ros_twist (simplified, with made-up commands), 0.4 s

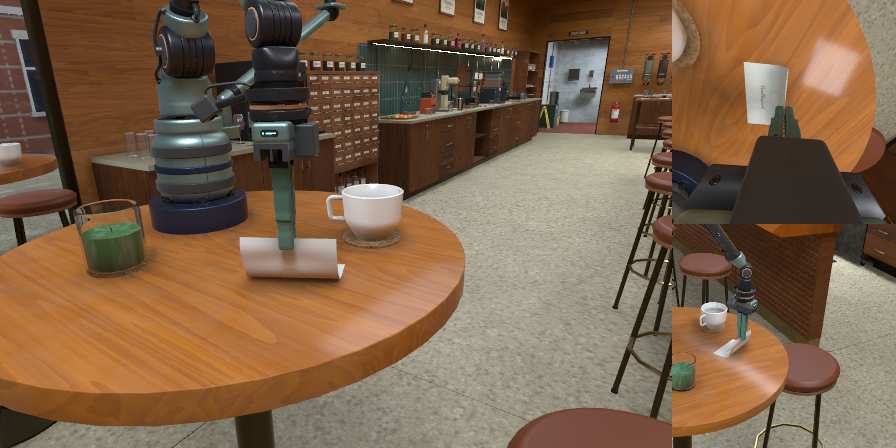R 337 -123 64, 0 0 -100, 47 -88 0, 2. Camera 673 -477 235, -57 76 -31, 81 59 -3

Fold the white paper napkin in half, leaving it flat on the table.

twist: {linear: {x: -0.003, y: 0.004, z: 0.002}, angular: {x: 0.00, y: 0.00, z: 0.00}}
gripper: {position: 0.000}
